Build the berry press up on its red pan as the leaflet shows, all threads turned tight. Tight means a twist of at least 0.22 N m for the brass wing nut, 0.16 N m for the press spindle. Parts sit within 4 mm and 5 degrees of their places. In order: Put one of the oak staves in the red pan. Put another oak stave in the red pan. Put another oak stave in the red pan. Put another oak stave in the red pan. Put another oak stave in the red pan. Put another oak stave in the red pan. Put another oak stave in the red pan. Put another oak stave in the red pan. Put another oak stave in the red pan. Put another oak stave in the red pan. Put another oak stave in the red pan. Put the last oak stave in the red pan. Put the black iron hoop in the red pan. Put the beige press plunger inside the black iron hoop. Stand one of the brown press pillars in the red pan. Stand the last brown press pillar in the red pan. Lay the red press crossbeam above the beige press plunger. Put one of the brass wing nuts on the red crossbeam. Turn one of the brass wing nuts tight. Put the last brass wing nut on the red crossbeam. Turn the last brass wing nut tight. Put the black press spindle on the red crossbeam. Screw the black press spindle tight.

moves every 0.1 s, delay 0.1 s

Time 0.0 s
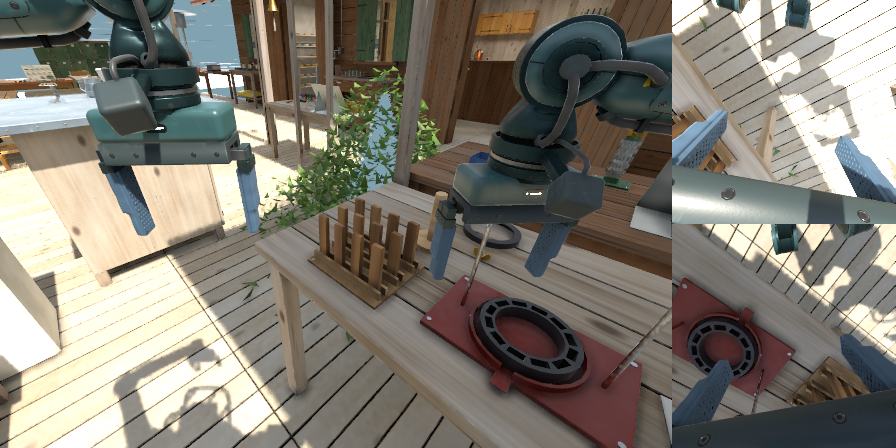C532 R545557317500600501400500496110e611513283 L460543319500600500400500494110e398500279 E497532

hold
R500498500 L500498500
R500494500e500494500 L500494500e500494500
R500488500e500487500 L500488500e500487500
R500483500e500481500 L500482500e500481500
R500478500e500479500 L500478500e500479500
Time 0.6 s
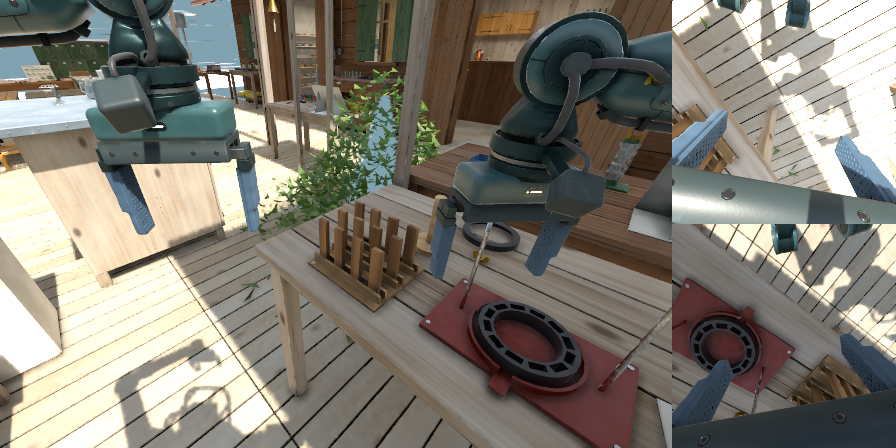C532 R545556317500600501400500496110e611513283 L460543319500600500400500494110e398500279 E497532

R500473500e499477500 L500473500e501477500
R500473500e499477500 L500474500e501477500
R500477500e500478500 L500477500e500478500
R500479500e500478500 L500479500e500478500
R500480500e500479500 L500479500e500478500
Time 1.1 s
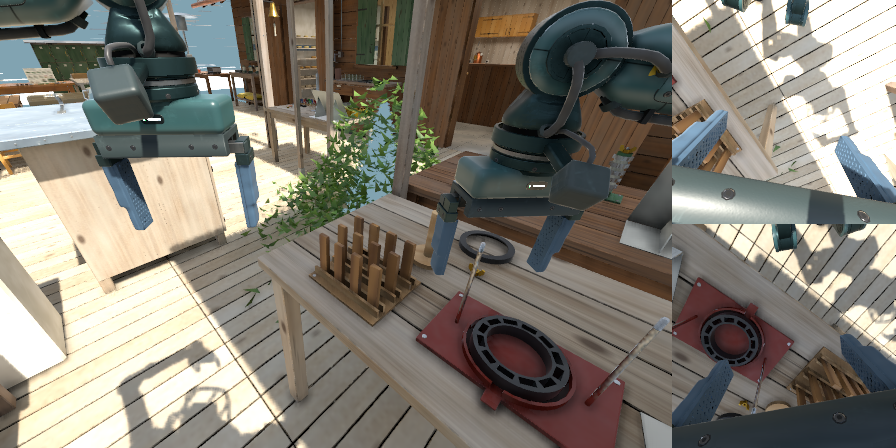C532 R545555317500600501400500496110e610513283 L460541319500600500400500494110e398500278 E497532

R500479500e500479500 L500479500e500479500
R500478500e500479500 L500478500e500479500
R500480500e500479500 L500480500e500479500
R500480500e500479500 L500480500e500479500
R500480500e500479500 L500480500e500480500
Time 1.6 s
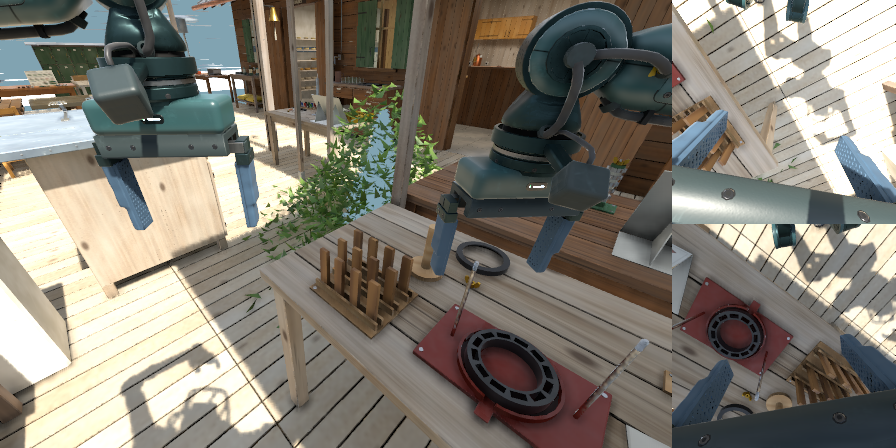C532 R545555317500600501400500496110e610513283 L460541319500600500400500494110e398500278 E497532

R500479500e500480500 L500480500e500480500
R500480500e500480500 L500480500e500480500
R500480500e500480500 L500480500e500480500
R500480500e500480500 L500480500e500480500
R500480500e500480500 L500480500e500480500
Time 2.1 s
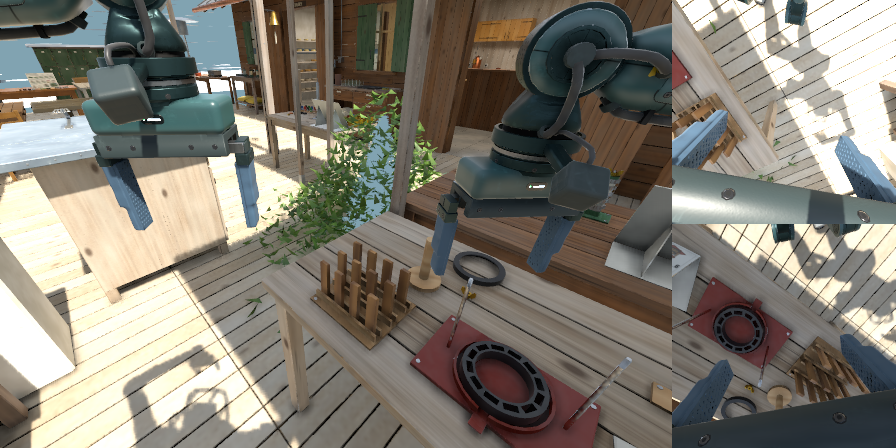C532 R545555317500600501400500496110e610513283 L460541319500600500400500494110e398500278 E497532

R500483500e500481500 L500483500e499480500
R500488500e501483501 L500487500e499483501
R500494500 L500494500e499491501
hold
R500500500
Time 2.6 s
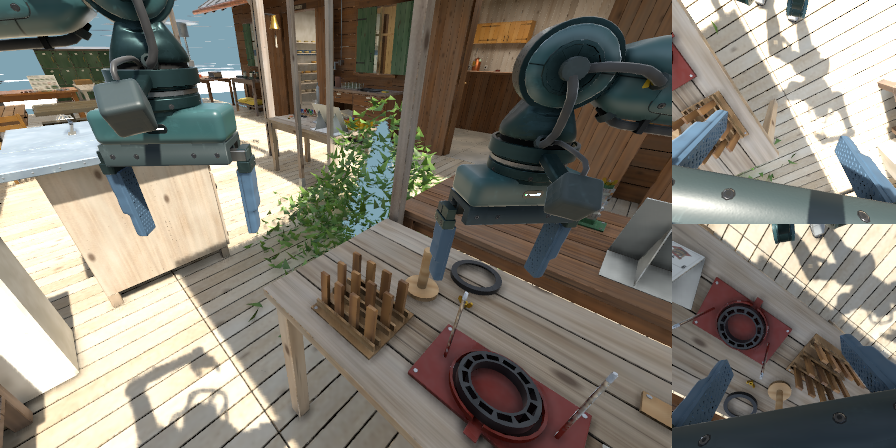C532 R545557317500600500400500496110e611513283 L460543319500600500400500494110e397500279 E497532

hold
hold
hold
B501500496
B503499488
B506499477
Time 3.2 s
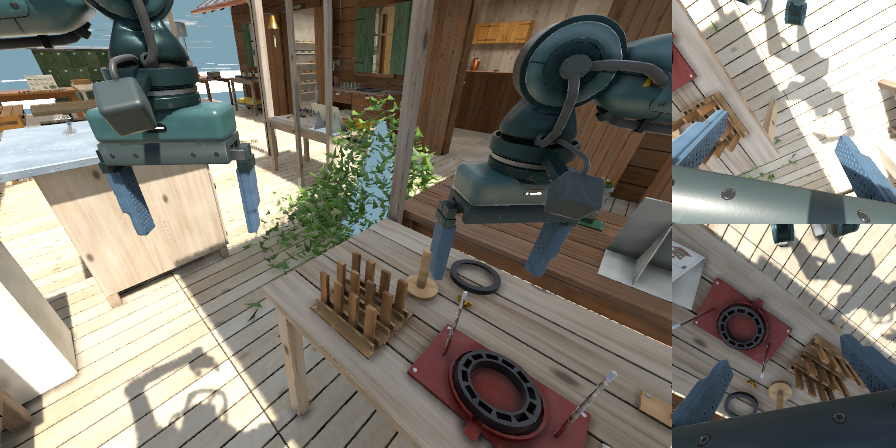C532 R545556317500600501400500496110e610513284 L460543319500600500400500494110e397500278 E497532

B508498466
B511498456
B513497447
B515497439
B516496432
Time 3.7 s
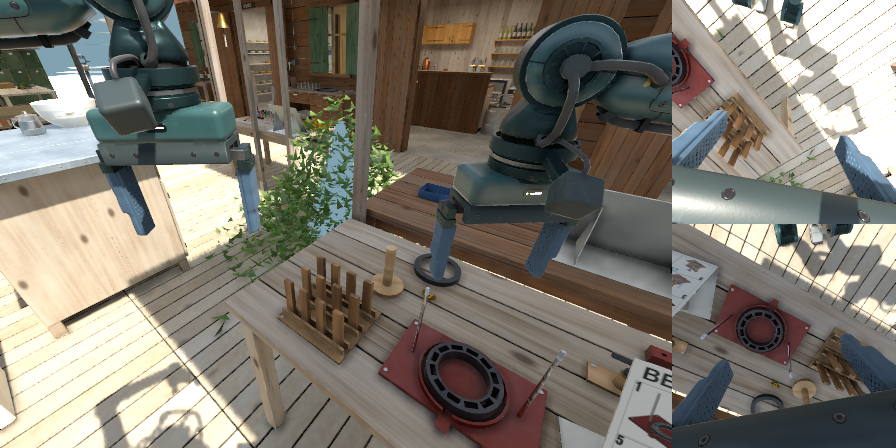C532 R545556317500600501400500496110e609513285 L460543319500600500400500494110e396500276 E497532

B518496426
B519496422
B520496420
B520495419
B520495420
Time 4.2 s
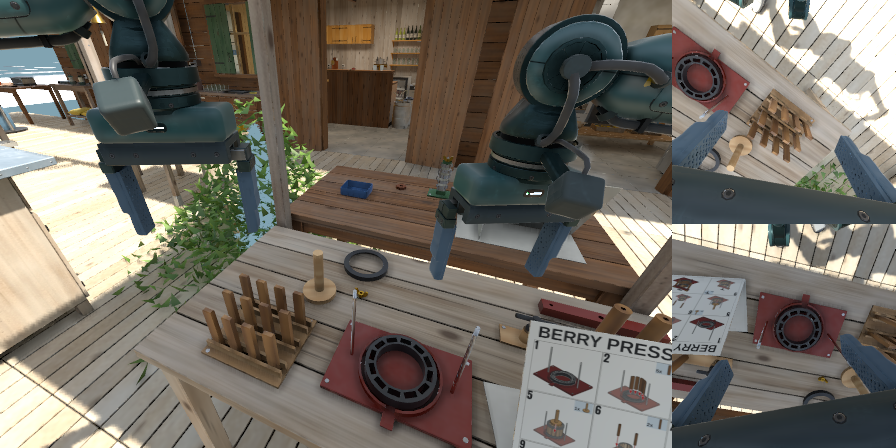C532 R545557317500600501400500496110e609513285 L460543319500600500400500494110e396500274 E497532

B519495421
B518496425
B517496431
B515496437
B513497445
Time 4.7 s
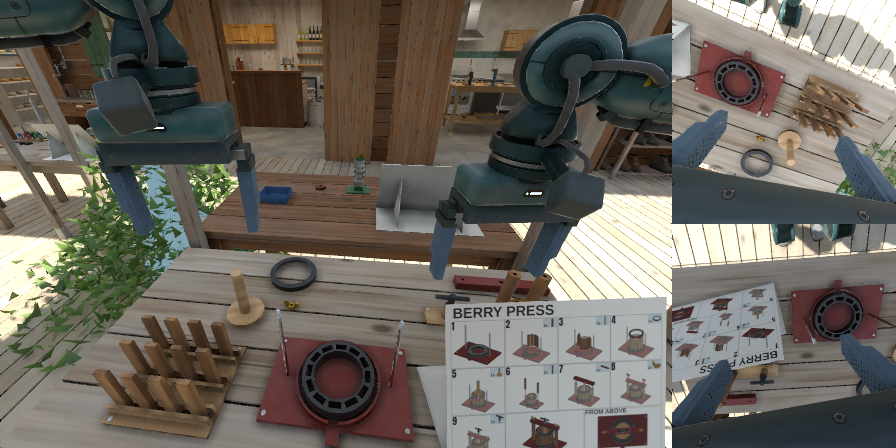C532 R545556317500600501400500496110e609513285 L460543319500600500400500494110e396500275 E497532

B511498454
B509498463
B507499474
B504499485
hold
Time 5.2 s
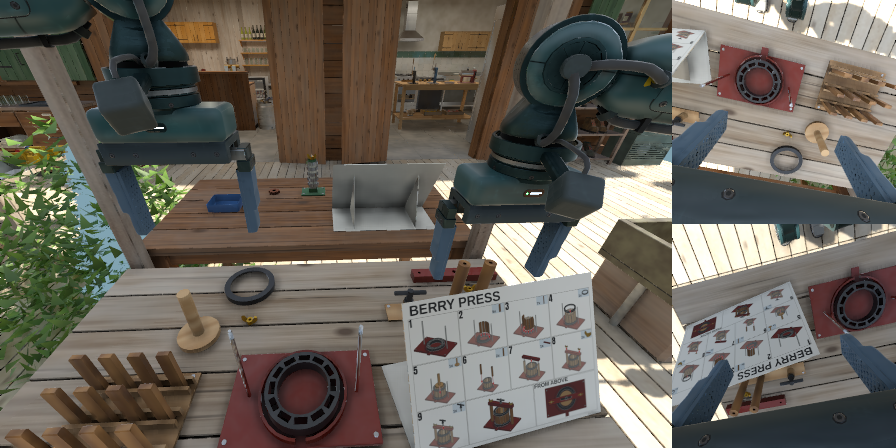C532 R545557317500600500400500496110e610513284 L460543319500600500400500494110e397500278 E497532

hold
hold
hold
hold
E501505
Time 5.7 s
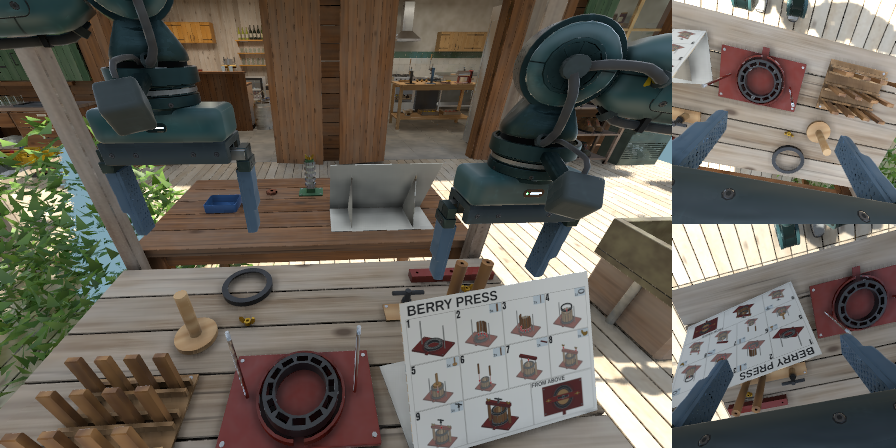C532 R545556317500600501400500496110e611513283 L460543319500600500400500494110e398500279 E497532

E504524
E507550
E510567
E509562
hold
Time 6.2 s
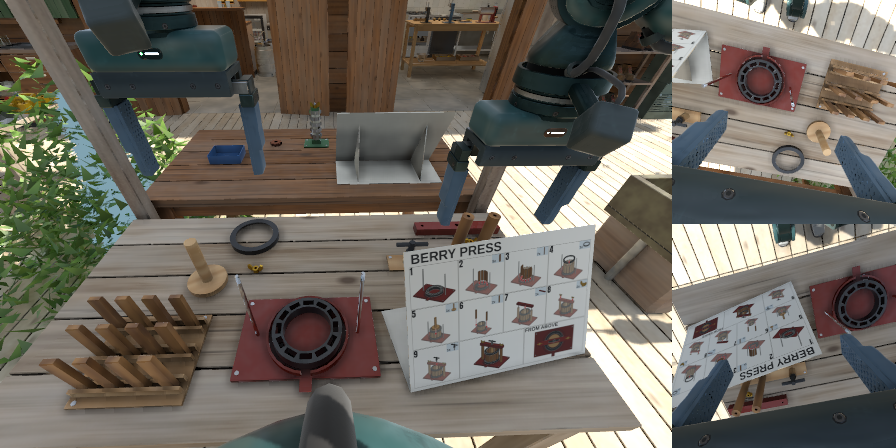C543 R547553317500600501400500499110e612509282 L463539322500600500400500497110e399496283 E499543

hold
hold
hold
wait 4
L502501500500500499500
L506501499499499496500
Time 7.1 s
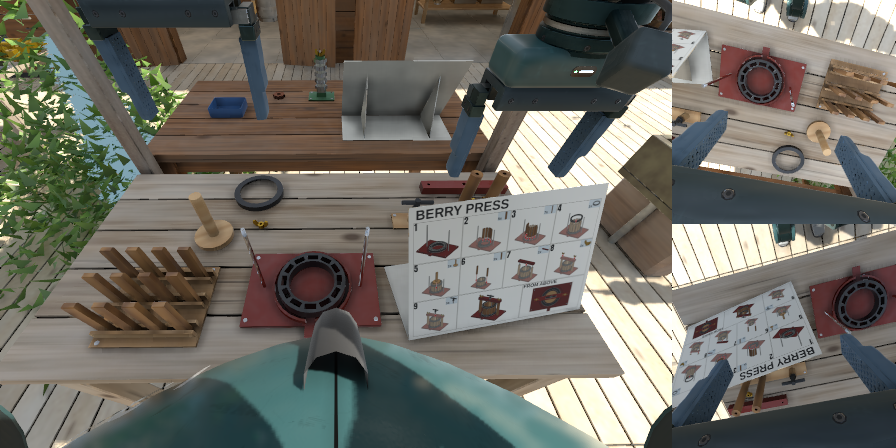C549 R548551318500600501400500500110e613507282 L464537324500600500400500498110e400494286 E500549

L510502497497498493500
L515503496496496490500e498503501
L520503495495495488500e498502500
L525501494494494485500e497504501
L529499493492492482500e495508502
